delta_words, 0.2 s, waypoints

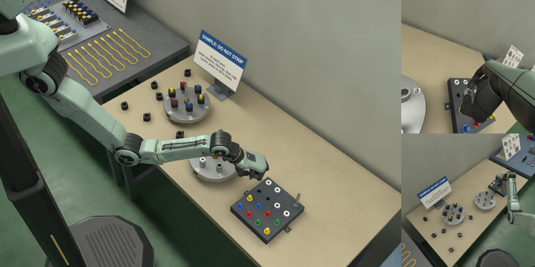R 194 1330 940, 3 100 0, 100 -3 6, 7, tips 23 37 128, 24 73 130, 8 54 76, -13 51 68. Base. Camera 2328, 0 75 66, 100 0 0

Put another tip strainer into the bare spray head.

R left 43 up 13 away 27 tipleft 1 close 7t500506498i501494498m500500500r500500500
